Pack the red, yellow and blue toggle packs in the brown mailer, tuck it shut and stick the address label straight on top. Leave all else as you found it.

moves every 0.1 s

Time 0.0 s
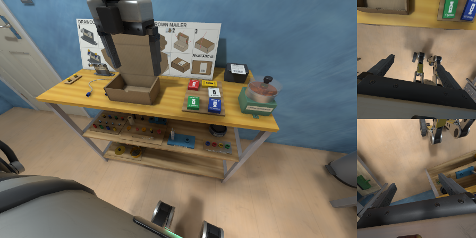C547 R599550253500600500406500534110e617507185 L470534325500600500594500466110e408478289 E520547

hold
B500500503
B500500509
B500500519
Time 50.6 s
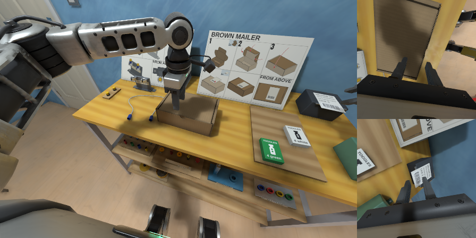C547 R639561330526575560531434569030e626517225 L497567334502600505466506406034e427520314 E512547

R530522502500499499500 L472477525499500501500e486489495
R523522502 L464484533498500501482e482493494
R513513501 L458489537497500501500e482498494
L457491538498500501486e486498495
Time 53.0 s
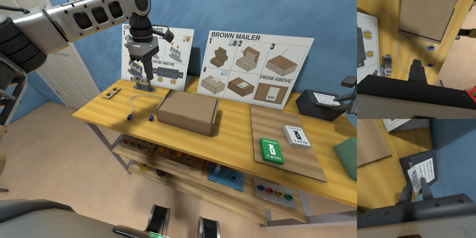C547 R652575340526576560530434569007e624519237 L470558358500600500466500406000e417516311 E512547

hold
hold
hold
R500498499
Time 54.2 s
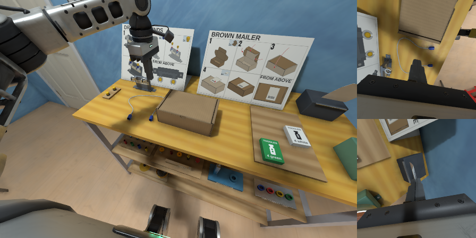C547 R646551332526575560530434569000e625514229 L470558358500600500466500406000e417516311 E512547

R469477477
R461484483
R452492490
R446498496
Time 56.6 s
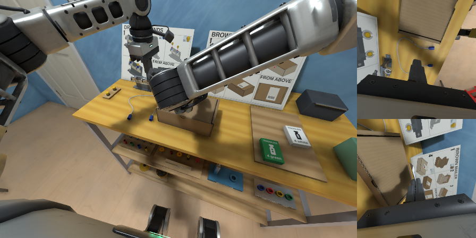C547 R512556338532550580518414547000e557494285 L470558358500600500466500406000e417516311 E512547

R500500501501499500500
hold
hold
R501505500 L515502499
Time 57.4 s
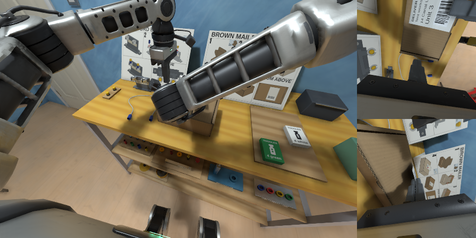C547 R511564337531550581518413547000e556498287 L489561356500600500465500406000e429517314 E512547

R498517493 L549508495e539500505
R497517492 L546509494e537502503
R497518493 L542512494e534505501
R498516495 L536516494e530506500
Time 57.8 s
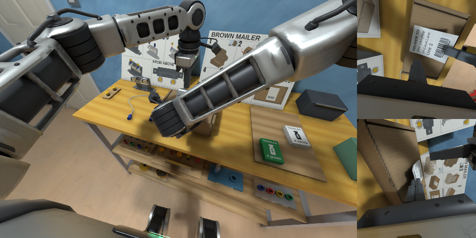C547 R510571334531550581518413547000e552502289 L508566354500600500464500407000e445518316 E512547

R499513496 L530520494
R499508498 L522521494
R499503499 L515520495
L508520497
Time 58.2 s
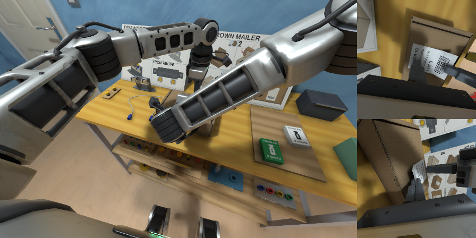C547 R510574333531550581518413547000e551504289 L517575352500600500464500407000e454522316 E512547

L503520499
L500513500500501500500
R500500500500500500516 L500505500
R500500500
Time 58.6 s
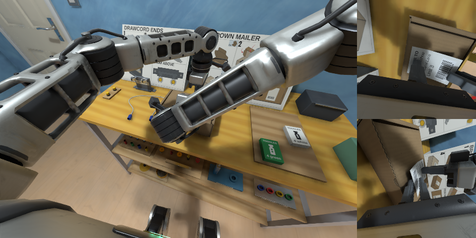C547 R510574334531550581518413547016e551504290 L517578352500600500464500407000e454525316 E512547

hold
hold
R499500498
R495498487
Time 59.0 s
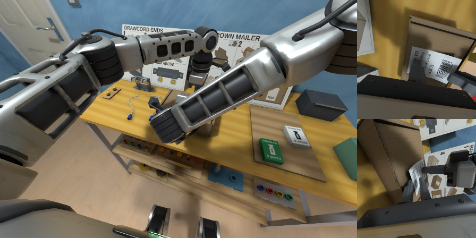C547 R510574333531550581518413547016e551504290 L517578352500600500464500407000e454525316 E512547

R493495477500500500505 L500502500
R505492477 L500495500
R519489482499500500512 L499488497
R531486486496501501500 L494487483
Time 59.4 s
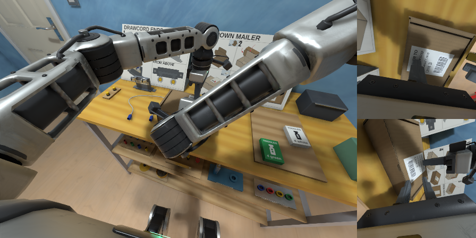C547 R513570323531551580518414548030e553501288 L517575350500600500464500407000e454524316 E512547

R537483488494501502511 L488493470e472493502
R540481493491500503500 L490507477
R542481497489500504510e560480473 L496518491
R543481499487500505500e561484466 L500515499
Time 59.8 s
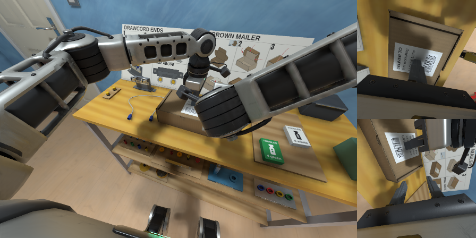C547 R531561320528563572523423559051e575492280 L513578343500600500464500407000e446524316 E512547

R542480499487500505511e559490463 L500503501
R542480499487500505500e554496461 L500491501
R542481499488500505508e547501460 L499480498
R538482499489501504500 L494480483
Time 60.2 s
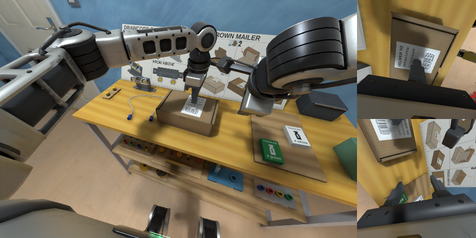C547 R549553320522578559528437572070e599490263 L513573342500600500464500407000e446522316 E512547

R531485499491501503500 L489492470
R517491499494500502500 L490512477
R506497500 L496525491
R501500501 L500521499
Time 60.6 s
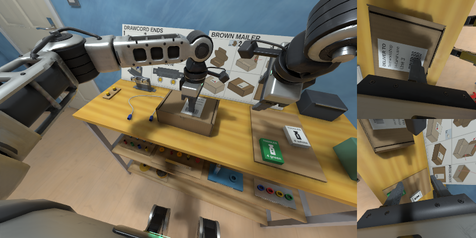C547 R555550319520582553530443577070e606492256 L510579334500600500464500407000e440524316 E512547

L500506500
L500490500
L499477501500500500512e499487499
L493468503e494482498
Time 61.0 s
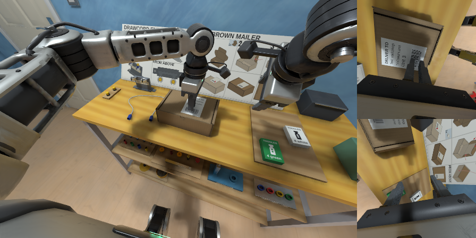C547 R555550320520582553530443577070e606492256 L510573334500600500464500407012e440522316 E512547

L486468505500500500514e488482497
L476470509
L469473512500500500512
L461481514
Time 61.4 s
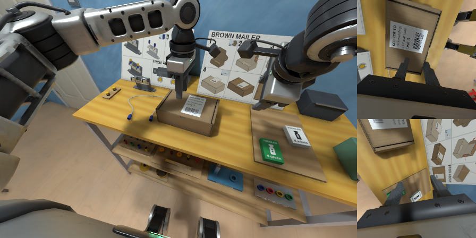C547 R555550320520582553530443576070e606492256 L498560338500600500464500407038e432516315 E512547

L455488515499500500511
L452491516
L452492517500500500512
L452492517e470497488
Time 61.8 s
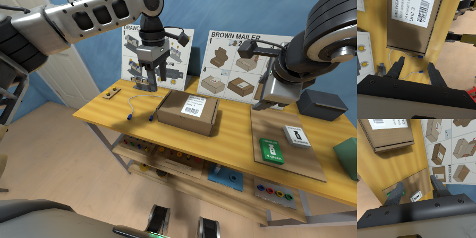C547 R555550320520582553530443577070e606492256 L478556345501600500464500407061e418516311 E512547

L453492516500500501509
L458493514
L465494512
L479496508
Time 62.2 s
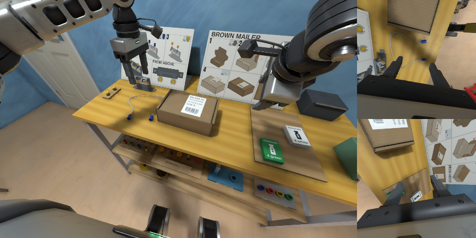C547 R555549320520582553530443577070e606492256 L461553351500600499464500407070e408515306 E512547

hold
L500500500
hold
hold
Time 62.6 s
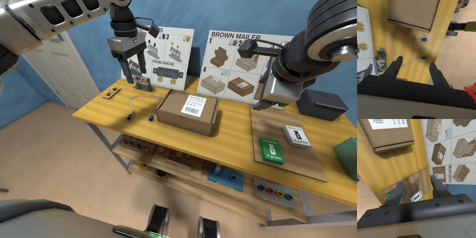C547 R555549320521582553530443576070e606492256 L460553351500600500464500407070e407515306 E512547

hold
hold
hold
hold
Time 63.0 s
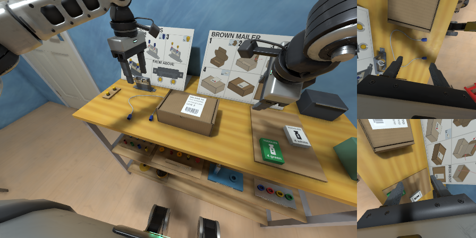C547 R555550320521582553530443576070e606492256 L460553351500600500464500407070e407515306 E512547

hold
hold
hold
hold
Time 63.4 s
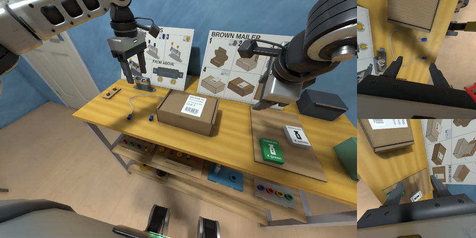C547 R555550320521582553530443576070e606492256 L460553351500600500464500407070e407515306 E512547

done
